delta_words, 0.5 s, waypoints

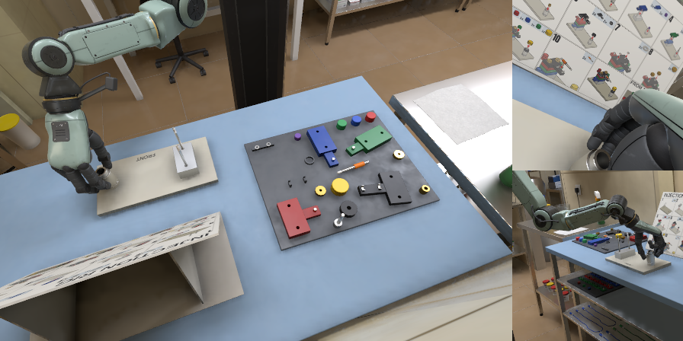R -390 535 333, -1 100 0, 4 0 -100, 36, tips 19 28 149, 31 84 150, 8 84 150, -13 48 80. Base. Camera 600, -4 85 53, 100 4 0

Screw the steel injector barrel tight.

R left 1 near 1 ccw 36 tipright 1t500500500i500500500m500500500r500500499 B500500500
